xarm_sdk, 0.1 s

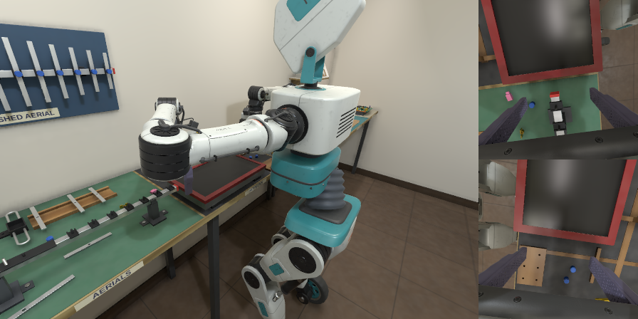R 343 -80 898, 1 0 -100, 100 -1 1, 128. L 347 371 900, 1 0 -100, -100 0 -1, 128. Base. Camera -231 754 1306, 56 -71 -42, -78 -63 3
right.set_servo_cartesian([343.5, -80.4, 898.3, 179.7, 0.0, 89.6])
right.set_gripper_position(850)
left.set_servo_cartesian([346.5, 370.6, 900.0, -179.4, 0.0, -90.1])
left.set_gripper_position(850)
base.move(0.0, 0.0, 0.0)

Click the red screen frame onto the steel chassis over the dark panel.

right.set_servo_cartesian([333.6, -90.7, 939.3, 180.0, 0.1, 89.4])
left.set_servo_cartesian([335.9, 381.5, 939.0, -179.6, -0.1, -89.9])
